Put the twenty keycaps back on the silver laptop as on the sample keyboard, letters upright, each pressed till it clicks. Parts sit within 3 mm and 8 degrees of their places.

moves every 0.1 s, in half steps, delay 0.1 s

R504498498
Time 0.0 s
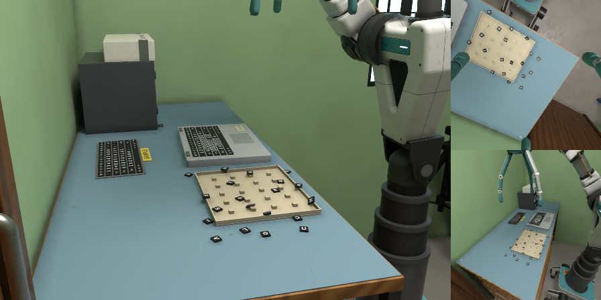C519 R532499449500600500519500402175t500404700i583548700m417548700e542446538

B498503500
B493512500
B486524500
B479536500
B473546500
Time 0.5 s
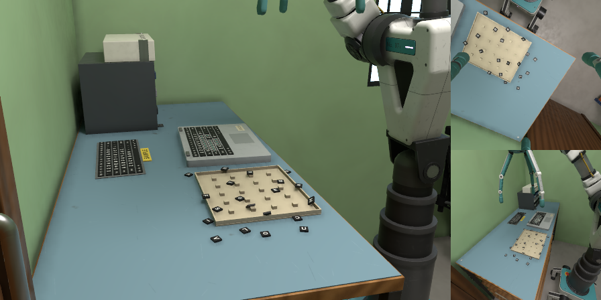C519 R537499446501600499519499402175t500404700i583548700m417548700e546446534

B468553500
B466556499
B466555499
B468552500
B471546500
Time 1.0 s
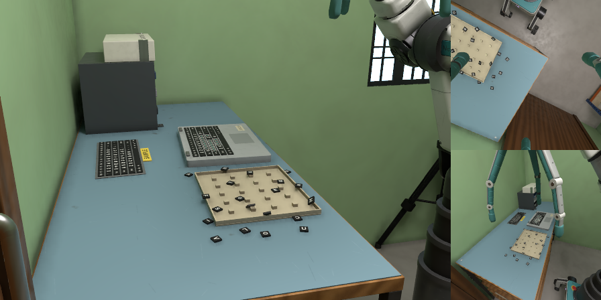C519 R559499419500600500519500402175t500404700i583548700m417548700e567446509

B476539500
B482530500
R499498508 B489519500
hold
hold
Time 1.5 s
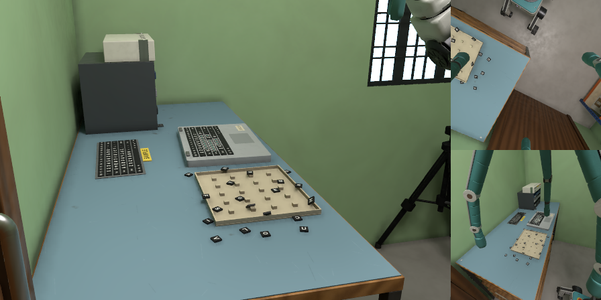C519 R572499404500600500519500402175t500404700i583548700m417548700e581446496

hold
hold
hold
hold
hold
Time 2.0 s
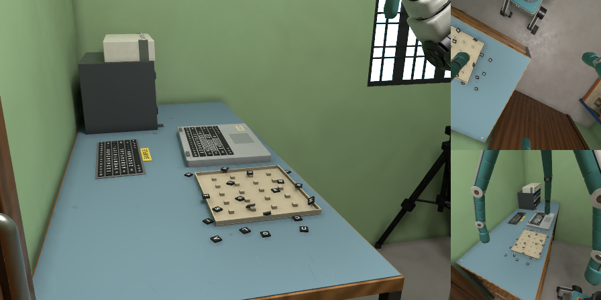C519 R571499407500600500519500402175t500404700i583548700m417548700e581446496

hold
hold
hold
R486498523500510500500
R468498549500522500500
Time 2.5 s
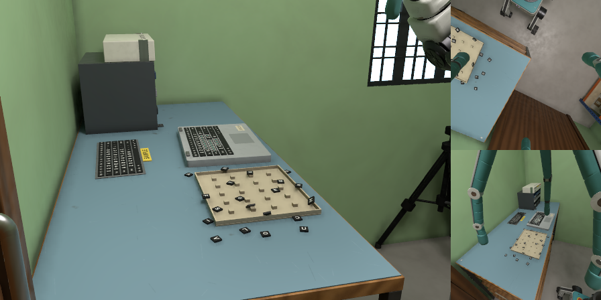C519 R571499406500600500519500402175t500404700i583548700m417548700e581446495

R445498581500538500500e485494576
R431498603500546500500e488494591
R424498614500552500500e491496599
R423498620500552500500e491500599
R423500618502552500500e495504595
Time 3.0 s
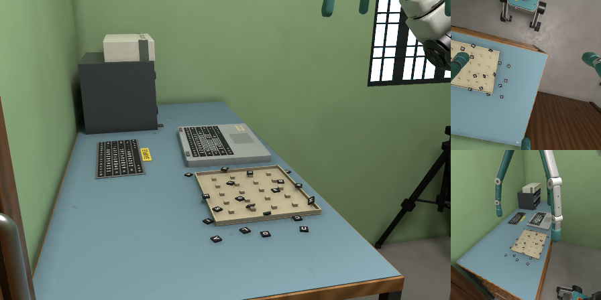C519 R558499425500600499489499401175t500404700i583548700m417548700e579445511

R423502618502552500500e496506589
R424518616502554502500e494514587
R424538616502554502500e492520589
R422554616502554502500e492526589
R422560614500552500500e492530585
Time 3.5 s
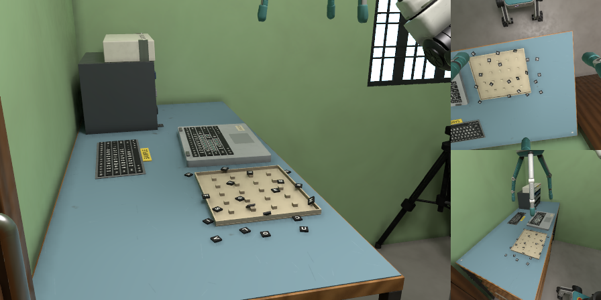C519 R541503451500600500451500413175t500404700i583548700m417548700e578447531

R422560614500552500500e493532581
R422560616500552500500e495534577
R422560616502554500500e495536571
R422560616502554502500e494538565
R422560616502552502500e494540561
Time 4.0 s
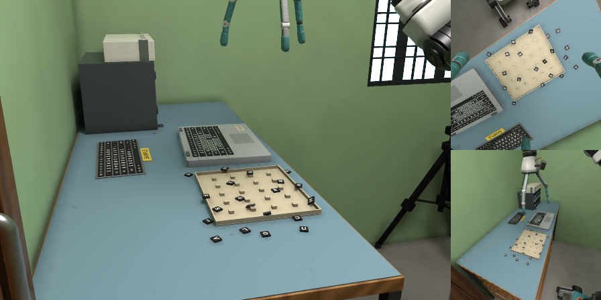C519 R525515474501600499424500435175t500404700i583548700m417548700e577453549

R422560616502552502500e495540555
R422560616502552502500e495540551
R424560612502552502500e492538541
R438560594500544500500e491536535
R456556568500532500500e487540531
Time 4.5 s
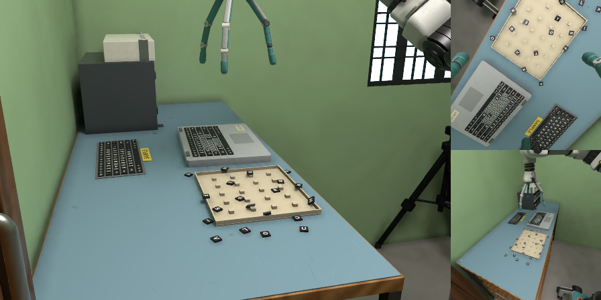C519 R506530502501600500404500473175t500404700i583548700m417548700e576462560

R477538538500518502500e488532523
Re491520513
R500502502502502502500
hold
hold
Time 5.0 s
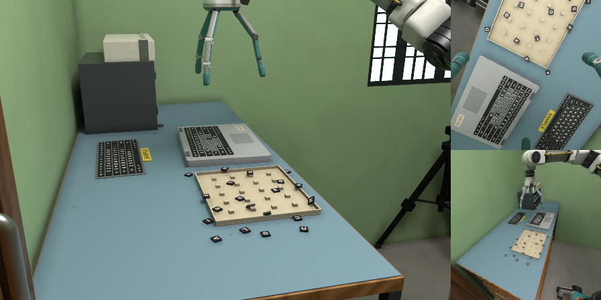C519 R501537509500600500401500484175t500404700i583548700m417548700e575467565

hold
R504496498
R506494495
R507492493
hold
hold
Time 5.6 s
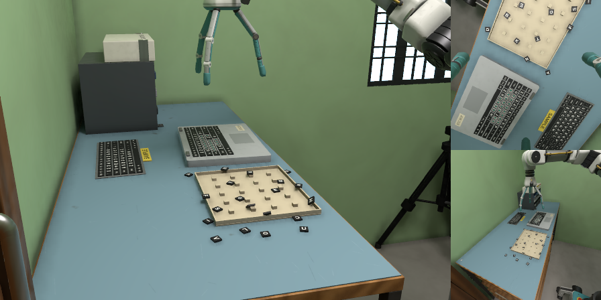C519 R501536509500600500401500484175t500404700i583548700m417548700e575466564

hold
R512516477494508497500
R522536452487516491500
R533552423479526486500
R539556404472532482500e480524496
R544554393468536481500e484524501
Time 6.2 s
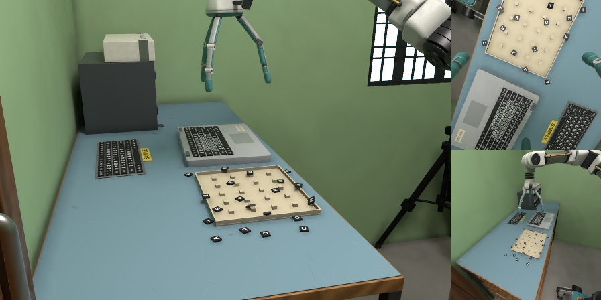C519 R504541502504600494400504492175t500404700i583548700m417548700e573468564

R548554389466538483500e486524505
R550554389464538485500e489528515
R548556393465538487500e488542525
R542556412469532491500e487554531
R532552435477524492500
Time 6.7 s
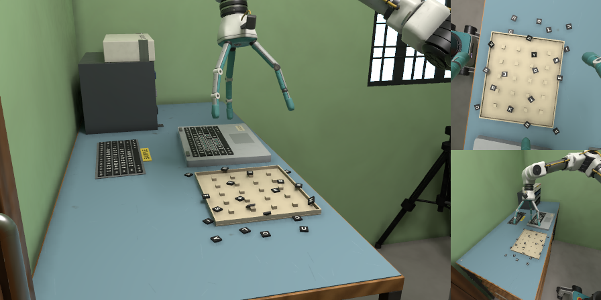C519 R514553477511594468403517517175t500404700i583548700m417548700e570473565

R521536462486512497500
hold
hold
hold
hold
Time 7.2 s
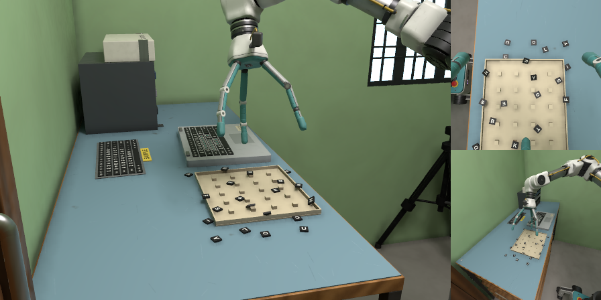C519 R518560467510590457406522525175t500404700i583548700m417548700e569478568

hold
R502498500
R500500500
hold
hold
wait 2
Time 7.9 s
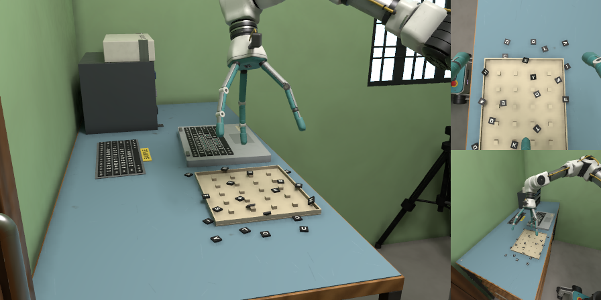C519 R518561468510590457405522524175t500404700i583548700m417548700e569479568

R495498472504500500500
R487500443508500501500
R477516406514500503500
R471534384518500504500e443482367
R468550372521500506500e442490347
R466554371521500506500e447502338
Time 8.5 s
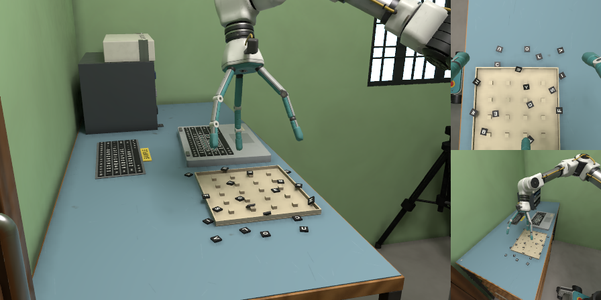C519 R514563456509593464405519526175t500404700i583548700m417548700e562476553

R468556370521500506500e455518338
R468556374521500506500e465530341
R474556396517500506500e475534364
R481552421513500505500e484536397
R490534457e489530443
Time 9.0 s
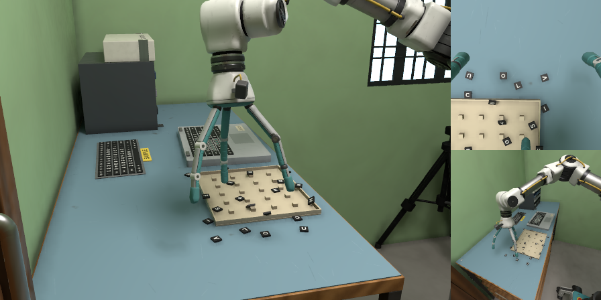C519 R507576430506598479405512528175t500404700i583548700m417548700e552479518

R496516482
hold
hold
hold
hold
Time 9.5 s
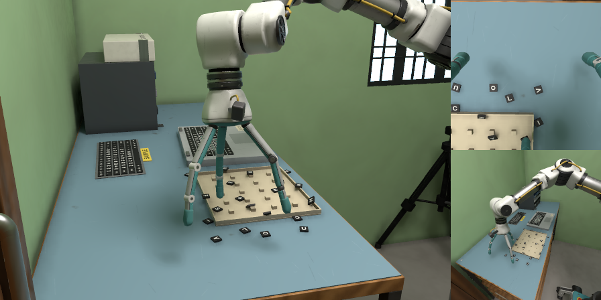C519 R505581425505598482405510528175t500404700i583548700m417548700e551482511

Rt500495498i504502498m496502498
Rt500486492i512507492m488507492
Rt500478488i519511487m481511487
Rt500479487i519511486m481511486
hold
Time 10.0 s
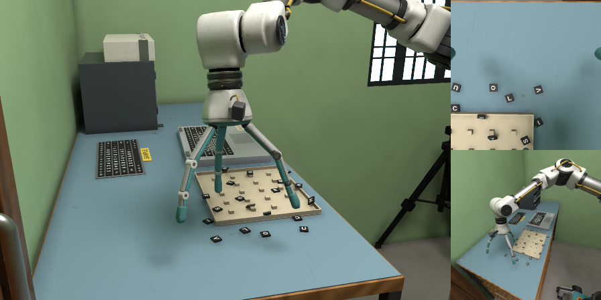C519 R505581425505598481405510528175t500384689i599557689m401557689e551482511

Rt500495496m494503495
Ri502501498m498501498
hold
R502504498
R502530498500502502500
R502558498
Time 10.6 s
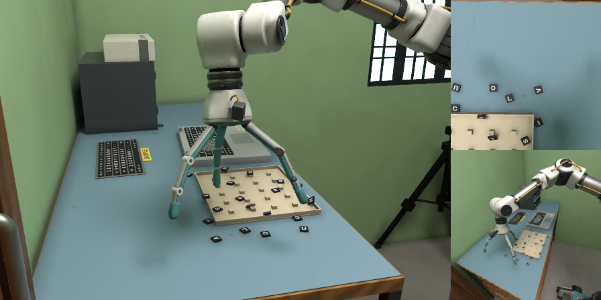C519 R505581425505598481405510528175t500376683i607562682m393562682e551482511

R502566498
R502554498e489530491
R502534500e493518491
R502520500
hold
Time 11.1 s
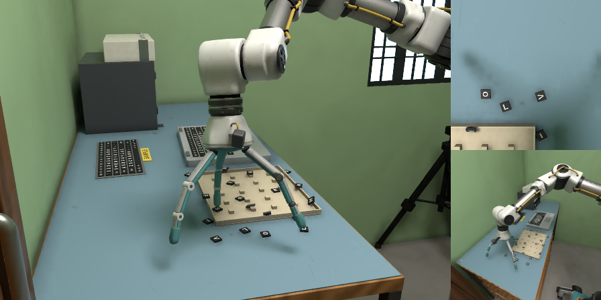C519 R505593424504598482405510529175t500376683i607562682m393562682e549487509

hold
hold
R510500499
R516500502
R522498504m499501500
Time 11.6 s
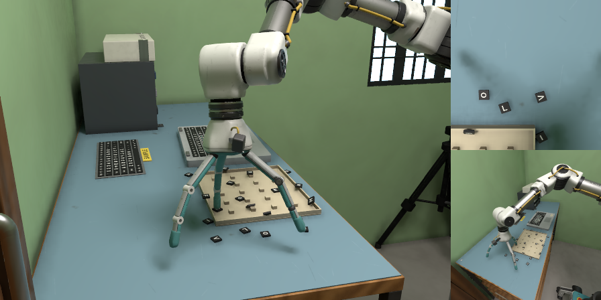C519 R505594424504598482405509529175t500376683i607562682m393562682e549487509

R522496504
R514488501
R508480501m501499500
R502468504m501499500
R503464508
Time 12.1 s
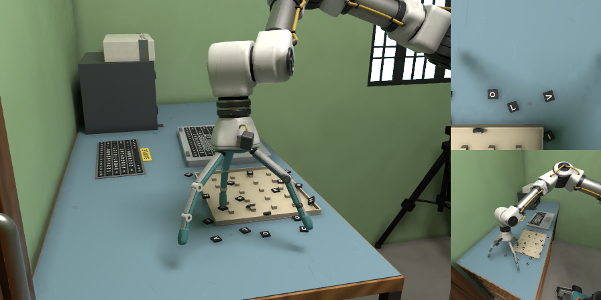C519 R508593425504598482405509529175t500376683i607562682m392563682e550485511

R501470506
hold
hold
hold
hold
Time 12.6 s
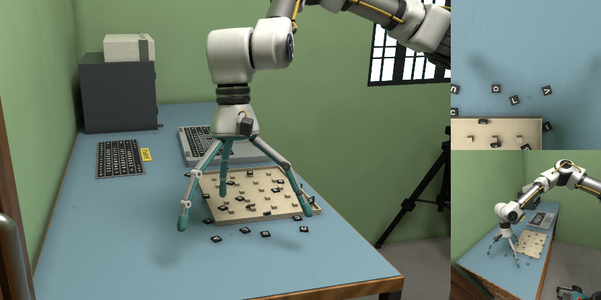C519 R508588426504598481405509529175t500376683i607562682m393562682e551483513

R499498490
R494498480
R485496467
R480494458e496522454
R478494454e495526448
R477496452500500500500e497528446
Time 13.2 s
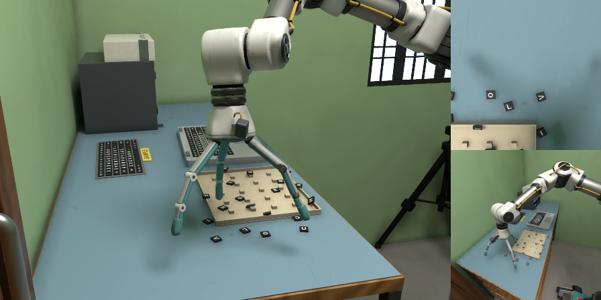C519 R505587422504598481405509529175t500376683i607562682m393562682e550485508

R480496458e497526450
R485498465
R492498479
hold
hold
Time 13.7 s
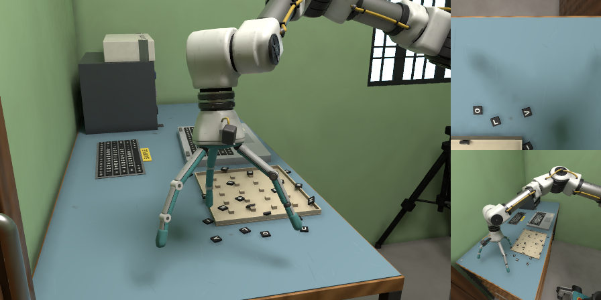C519 R501587414505598481405510529175t500376683i607562682m393562682e550489499

hold
R502522500
R500544500
R500550500
R500532498
